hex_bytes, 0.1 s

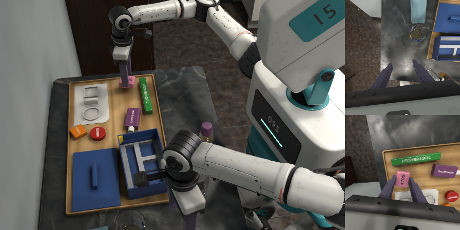R -166 987 1082, 0 100 0, -9 0 -100, 45. L 20 850 450, 0 100 0, -38 0 92, 70. Base. Camera 1047, 0 74 67, 100 0 0

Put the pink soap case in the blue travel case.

8858FD78C7FD7F9938B98800800800800800800744800800800
